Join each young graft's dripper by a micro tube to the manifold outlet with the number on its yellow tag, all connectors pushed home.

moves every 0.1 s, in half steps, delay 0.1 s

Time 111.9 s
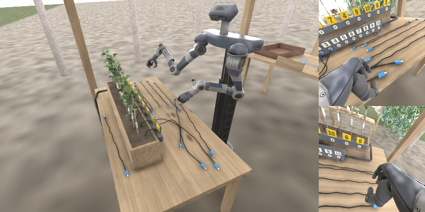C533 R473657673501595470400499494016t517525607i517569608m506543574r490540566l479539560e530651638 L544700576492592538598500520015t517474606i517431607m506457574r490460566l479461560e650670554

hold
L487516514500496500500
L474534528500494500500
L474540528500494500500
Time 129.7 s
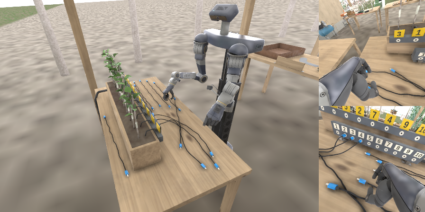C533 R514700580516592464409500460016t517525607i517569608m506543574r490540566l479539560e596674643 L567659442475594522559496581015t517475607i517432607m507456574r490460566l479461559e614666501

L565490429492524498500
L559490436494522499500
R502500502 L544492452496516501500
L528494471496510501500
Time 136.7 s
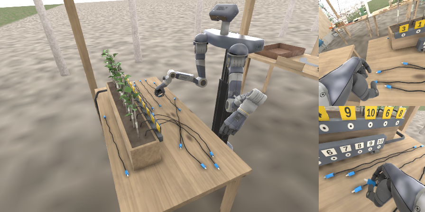C533 R487694590494589454414518547004t518533606i519558607m506545563r490542556l478541551e588672610 L581658426479595521573500569015t517475607i517432607m507456574r490460566l479461559e618658489

R449502541499536494500r500501499 L501498504
R450506539497534493500t500506496
R449508541497534493500t500507496i501492497
R449510541499536494500t500504497i500495498r499501500
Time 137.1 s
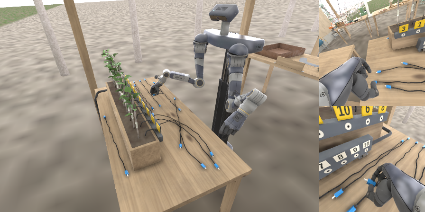C533 R476696598488589455428524565004t518533606i519558607m506545562r490542556l478542551e577667597 L581658426479595521573500569015t517475607i517432607m507456574r490460566l479461559e618659489

R450512539499536494500t500506497i501494498
R450512537499534494500t500507496i501492497
R450512537499534494500t500506497i501494497
R449510531499530496500t501507496i502492496
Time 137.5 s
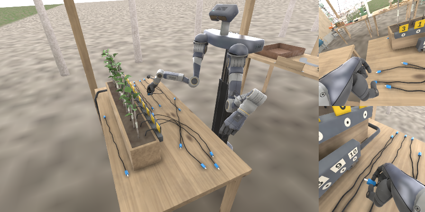C533 R463699607481589459452528583004t518533606i518558608m506545562r490543556l478542551e565660591 L581658426479595521573500569015t517475607i517432607m507456574r490460566l479461559e618659489

R451510523499526496500t500506496i501494497
R453510513498518498500t500504497i501495498
R456508504498512498500
R468506498
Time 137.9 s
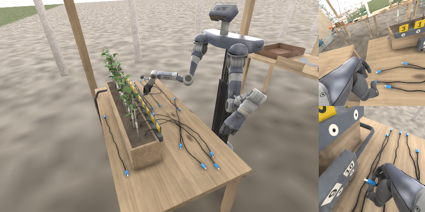C533 R453701608478589460463530588004t518533606i519559608m506545562r490543556l478542551e553654591 L581658426479595521573500569015t517475607i517432607m507456574r490460566l479461559e618659489

R481502494
R493500497
hold
hold
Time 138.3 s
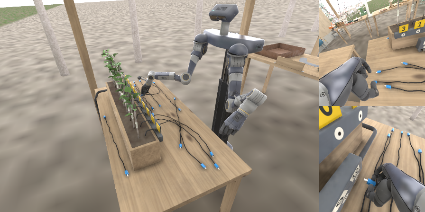C533 R451701608478589461463530588004t518533606i519559608m506545562r490543556l478542551e550652591 L581658426479595521573500569015t517475607i517432607m507456574r490460566l479461559e618659489

hold
hold
hold
R501502504
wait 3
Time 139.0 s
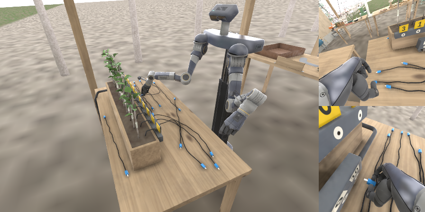C533 R451702608478589460463530588004t518533606i519559608m506545562r490543556l478542551e550652591 L581658426479595521573500569015t517475607i517432607m507456574r490460566l479461559e618659489

R489498496498506498500
R475498491498510498500
R473498491498508498500
R479498494
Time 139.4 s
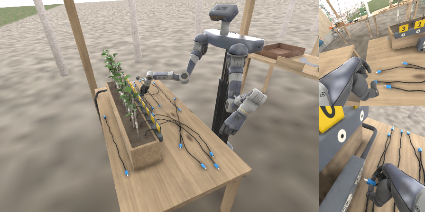C533 R446702606478589461468531590004t518533606i519559608m506545562r490543556l478542551e546649591 L581658426479595521573500569015t517475607i517432607m507456574r490460566l479461559e618659489

R485498495
R490498498
R493498497
R490498498t501505497
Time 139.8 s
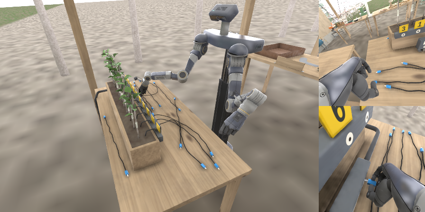C533 R444702605478589461468531590003t517534606i519559608m506545562r490543556l478542551e543648592 L581658426479595521573500569015t517475607i517432607m507456574r490460566l479461559e618659489

R492498498t502506496i501493497
Rt502508496i501492496
Rt503509495i501490495
Rt503510494i502489494
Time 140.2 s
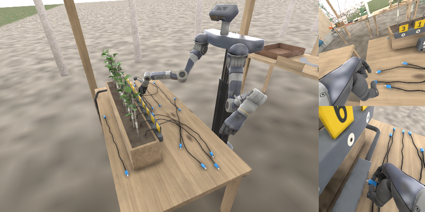C533 R444702605478589461469531590003t516534606i518558608m506545562r490543556l478542551e542647592 L581658426479595521573500569015t517475607i517432607m507456574r490460566l479461559e618659489

Rt504515491i503485491m500500501
R496496499t506524483i506477483r500500501l500500501
Rt507530477i507472477
R493494495t507530476
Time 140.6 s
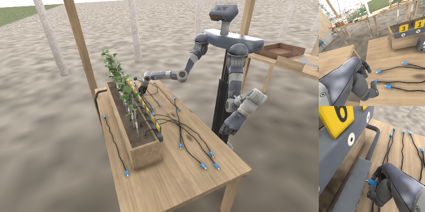C533 R444702604478589461469531590002t516535605i518558607m506545563r490543557l478542551e542647592 L581658426479595521573500569015t517475607i517432607m507456574r490460566l479461559e618659489

R489494492t507531475i508471476r500500499l501500500
R487492493t507530476
R487492493
R487492493
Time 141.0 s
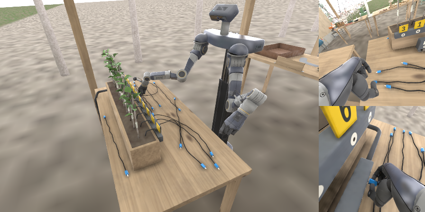C533 R443702604478589461469531590000t515537605i518559607m506545563r490543556l478542551e541646593 L581657426479595521573500569015t517475607i517432607m507456574r490460566l479461559e618659489

hold
hold
R494496499t507523484i506474483e499492496
R500498502t503508496i502490496
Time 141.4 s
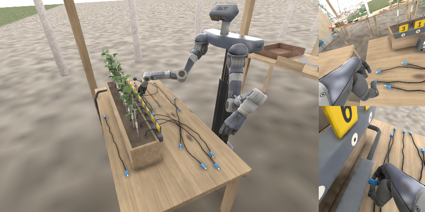C533 R443702604477589461469531590000t515537605i518559608m506545563r490543556l478542551e541646592 L581657426479595521573500569015t517475607i517432607m507456574r490460566l479461559e618658489

Rt500499500i500500501
R500498500t500498500i500502500
R507498503t500497499i500503499
R515500509498502498500t500496501i499503499
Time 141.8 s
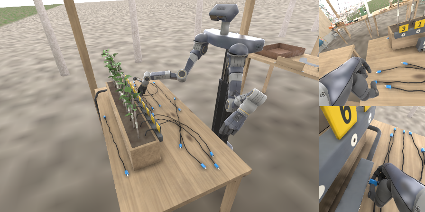C533 R443702604477589461469532590005t515534605i518562608m506545563r490543556l478542551e542646591 L581658426479595521573500569015t517475607i517432607m507456574r490460566l479461559e618658489

R520500512498504498500t501494501i499504499m500499505r500499502l501498502
R524498513498504498500m500500506r500498506l500499503
R522498512498504498500t502497500i500501500m500500506r500499504l501498506
R518498512498504498500m500500506r500499503l500499505
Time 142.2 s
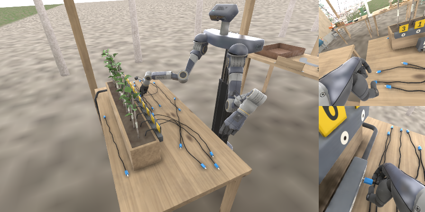C533 R448701606477589460472533590012t516529606i517566607m506545569r490541561l479540556e545648591 L581658426479595521573500569015t517475607i517432607m507456574r490460566l479461559e618658489

R513500509t501500500m500499505r500500502l500500503
R505500505l500500502
Rr500500502
Rm500500501r500500502
Rr500500502l501500501
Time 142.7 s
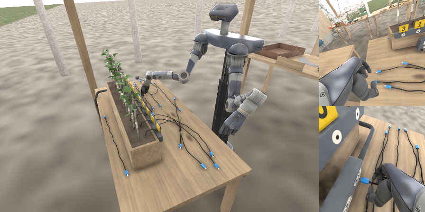C533 R449702607478589460473533590011t517529606i518565608m506544574r490541564l479539559e546649590 L581658426479595521573500569015t517475607i517432607m507456574r490460566l479461559e618658489

Rr500500502
Rt500505500i500495500r500499502
hold
Ri501495500
Ri501495500
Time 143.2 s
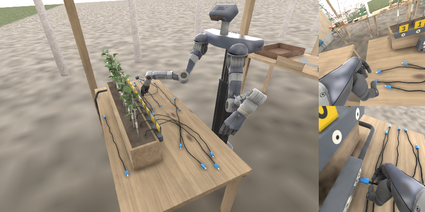C533 R449701607478589460473533590004t517533606i518561608m506544574r490540566l479539559e546649590 L581658426479595521573500569015t517475607i517432607m507456574r490460566l479461559e618658489

hold
Rt500501500i500497500
Rt501502500
Rt501503500
Rt500501499i500497499
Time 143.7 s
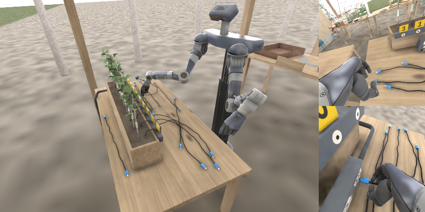C533 R449701607478589460473533590000t517535606i518557608m506544574r490540566l479539559e546649590 L581658426479595521573500569015t517475607i517432607m507456574r490460566l479461559e618658489

Rt501507496i502492495m500500498r500500498l500500499
R500498502t500501499i500498499m499500500r500501500l500499500
R496498499t501506497i501494497m500500498r500501498l500500498
R492498498t501509496i501492496m500500497r500500497l501500497
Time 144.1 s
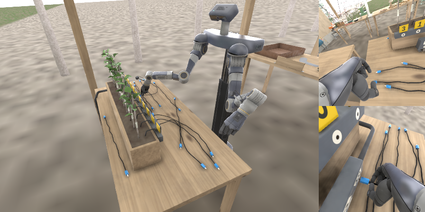C533 R449701607478589460473533590000t517537605i519555607m506544573r490540565l479539559e546648591 L581658426479595521573500569015t517475607i517432607m507456574r490460566l479461559e618658489

R491496496t501508496r500500497
R487492493t502508497i502493497m500500497r500500497l501501498
R483490493t502506498i501494497m500500497r500500497l500500498
R481490492t503504499i501495498m500500497l500500498
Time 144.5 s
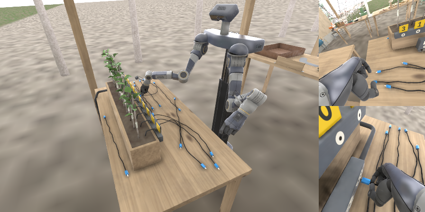C533 R447701606478589461473533590000t516537605i519555608m506544570r490541562l479540556e544647591 L581658426479595521573500569015t517475607i517432607m507456574r490460566l479461559e618658489

R476490487t502503499i500496498m500500497r500500497l500500498
R476492487t502502499i501497498m500500497r500501498l500501498
R476494485t502501500i501497499l500501499
R480496488m500500501r500501501l500500501
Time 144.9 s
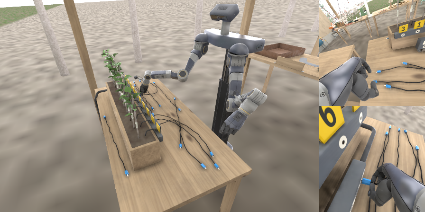C533 R446700606478589461474533591000t516538605i519556608m506544566r490541559l479540553e542646592 L581657427479595521573501569015t517475607i517432607m507456574r490460566l479461559e618658489

hold
R480494488m500500502
hold
Rm500500501r500500501
